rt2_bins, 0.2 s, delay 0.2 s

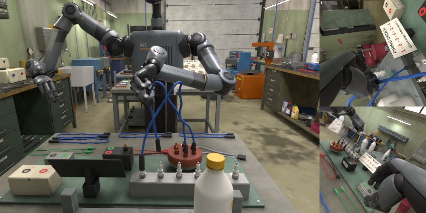R 346 -470 234, 17 36 -92, 78 52 35, 25, tips 17 26 123, 25 68 124, 6 67 124, -13 40 67. L 616 19 300, 70 43 -57, -51 86 2, 0, tips 17 -40 124, 24 -50 125, 6 -45 121, -14 -43 56. Base. Camera 1281 107 473, -96 -8 -28, -8 100 -1

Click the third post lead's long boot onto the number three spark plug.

0 138 148 128 114 113 148 187 128 128 128 128 128 128 128 128 128 128 128 128 128 128 128 128 128 128 255 128 128 128 128 128 128 128 128 128 128 128 128 128 128 128
